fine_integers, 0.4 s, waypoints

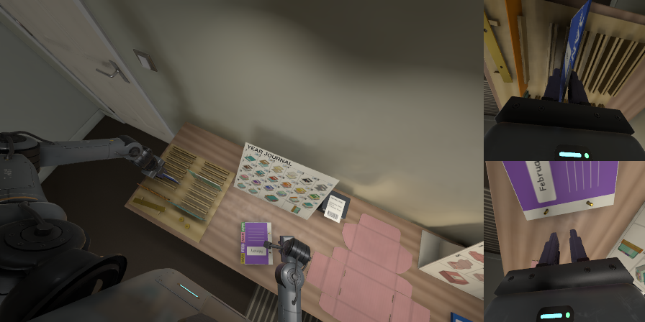R 244 -156 100, -2 3 -100, 88 47 0, 24. L 264 523 97, 0 0 -100, 100 3 0, 20. Base. Head 29 68. Camera 210 27 981, 33 18 -93, 48 -88 0
24391,-15610,9951,-15948,-26705,-339,2354,26436,52297,9662,-21849,-22572,11,1982,0,0,0,4991,11902

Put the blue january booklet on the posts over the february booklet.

24341,-15549,9975,-15964,-26681,-344,2354,26384,52265,9105,-21837,-22666,24,1282,0,-18,1,4986,11901
